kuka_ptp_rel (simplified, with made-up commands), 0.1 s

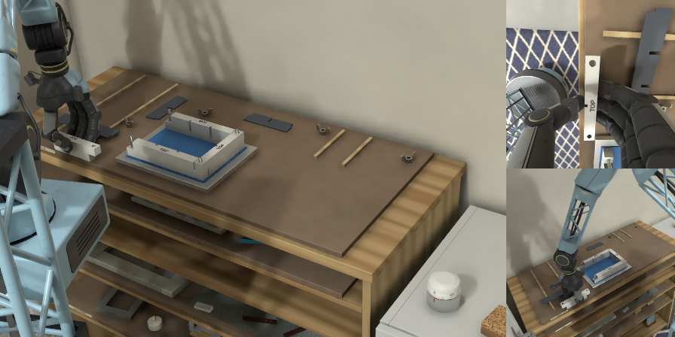R joints -19 40 0 115 -5 24 44, 628 189 50, 4 -2 -100, 93 -35 4, 14, tips 0 -20 175, 30 17 178, 0 18 178, -30 18 178. Torso joints 630. Camera -851 -687 1010, 80 25 -54, 25 -97 -6

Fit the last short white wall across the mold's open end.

PTP_REL {A1 0.05, A2 -1.54, A3 0.08, A4 0.25, A5 0.11, A6 1.23, A7 -0.12}
GRIP(0.0)
